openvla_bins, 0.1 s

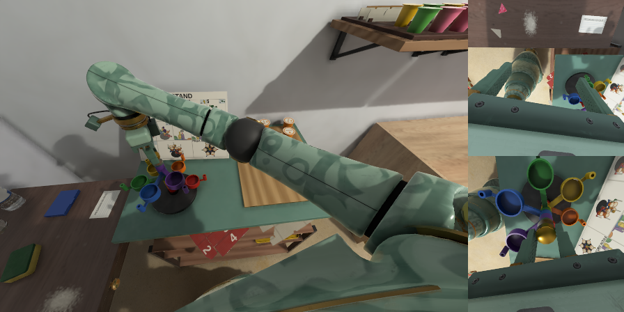R -242 -1 470, 0 67 75, -43 -67 60, 31. L -472 99 220, 0 66 75, 11 -74 66, 110. Base. Camera 577, 0 -67 -75

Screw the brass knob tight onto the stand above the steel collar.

128 128 128 128 137 138 49 128 128 128 128 128 128 255 128 128 128
